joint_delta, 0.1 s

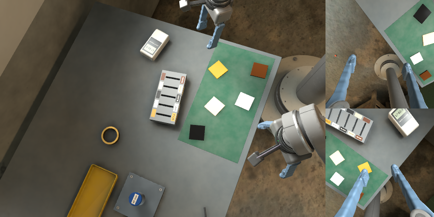R joints 73 39 -83 105 97 -100 93, 542 -146 129, 19 3 -98, 8 -100 -2, 62. L joints 60 49 -62 106 116 -124 95, 504 260 155, 0 0 -100, 0 -100 0, 124. Camera 724 305 962, 4 -31 -95, -94 31 -14

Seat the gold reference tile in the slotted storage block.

R421510493586278580514499 L500500500500500500501500
